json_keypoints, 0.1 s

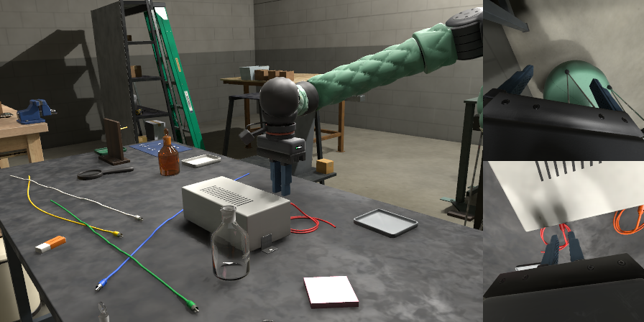R 817 -144 942, 0 0 -100, 22 -98 0, 19. L 326 156 536, 12 -8 -99, -18 -98 6, 110. Camera 1276 618 1255, -41 -87 -27, -90 44 -4
{"right": {"points": [816.9, -143.9, 1061.7, 812.4, -124.7, 941.7, 821.0, -163.1, 941.7]}, "left": {"points": [311.9, 166.4, 655.1, 314.2, 92.6, 540.3, 337.9, 220.2, 532.4]}}

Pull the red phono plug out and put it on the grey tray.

{"right": {"points": [825.3, -141.2, 1044.2, 820.6, -121.9, 924.3, 829.4, -160.3, 924.2]}, "left": {"points": [311.8, 166.6, 655.0, 314.2, 92.7, 540.3, 338.0, 220.2, 532.2]}}
